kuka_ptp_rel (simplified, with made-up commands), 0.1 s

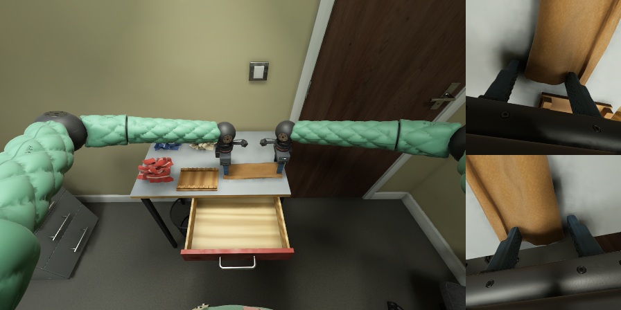R joints 77 45 -103 102 76 -70 -31, 743 -216 819, 0 0 -100, 100 2 0, 64. L joints 76 29 -101 98 74 -73 -18, 735 30 819, 0 -1 -100, -100 0 0, 64. Torso joints 758. Base. Head 0 46. Camera 147 -2 1518, 69 0 -73, 0 -100 0

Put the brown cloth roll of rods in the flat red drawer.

; hold
